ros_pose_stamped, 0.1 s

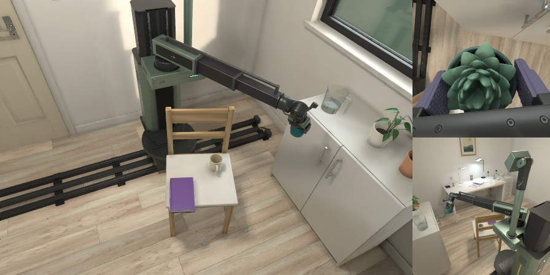R 746 490 884, -17 46 -87, 94 35 0, 82. Base. Camera 1474 -429 1870, -61 31 -73, 40 91 6
pose: {position: {x: 0.7458, y: 0.4903, z: 0.8839}, orientation: {x: -0.553, y: -0.793, z: -0.147, w: 0.209}}
gripper: {position: 0.0822}
base: {forward: 0.0000, left: 0.0000, turn_left: 0.000}

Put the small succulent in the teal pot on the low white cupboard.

pose: {position: {x: 0.7458, y: 0.4896, z: 0.8844}, orientation: {x: -0.553, y: -0.793, z: -0.148, w: 0.210}}
gripper: {position: 0.0722}
base: {forward: -0.0014, left: 0.0611, turn_left: 0.000}
